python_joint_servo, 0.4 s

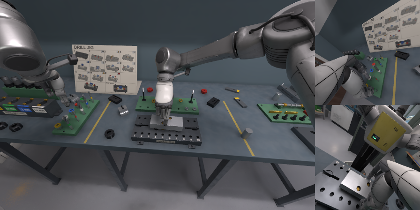R joints 111 32 -115 80 -26 84 50, 507 2 93, 1 -2 -100, -100 9 -1, 42, tips 12 11 134, 16 91 135, 7 47 80, -11 43 71. L joints 121 99 -101 127 -100 92 -87, 461 380 192, 0 0 -100, -71 -70 0, 15, tips 15 -28 134, 16 -73 135, 7 -47 80, -11 -43 71. Torso joints 617. Base. Head 5 40. Camera 139 10 465, 76 6 -65, 9 -100 0
right.servo_j([1.940, 0.558, -2.005, 1.392, -0.446, 1.468, 0.871])
right.gripper.move(0.042)
right.move_thumb(0.012, 0.011, 0.134)
right.move_index(0.016, 0.091, 0.135)
right.move_middle(0.007, 0.047, 0.080)
right.move_ring(-0.011, 0.043, 0.071)
left.servo_j([2.106, 1.723, -1.763, 2.224, -1.748, 1.599, -1.522])
left.gripper.move(0.015)
left.move_thumb(0.015, -0.028, 0.134)
left.move_index(0.016, -0.073, 0.135)
left.move_middle(0.007, -0.047, 0.080)
left.move_ring(-0.011, -0.043, 0.071)
torso.move(0.617)
base.move(0.000, 0.000, 0.000)
head.move(0.086, 0.699)

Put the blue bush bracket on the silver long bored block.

right.servo_j([1.913, 0.600, -2.028, 1.255, -0.316, 1.400, 1.092])
right.gripper.move(0.047)
right.move_thumb(0.011, 0.007, 0.134)
right.move_index(0.016, 0.095, 0.135)
right.move_ring(-0.010, 0.044, 0.072)
left.move_index(0.016, -0.072, 0.135)
left.move_middle(0.007, -0.046, 0.079)
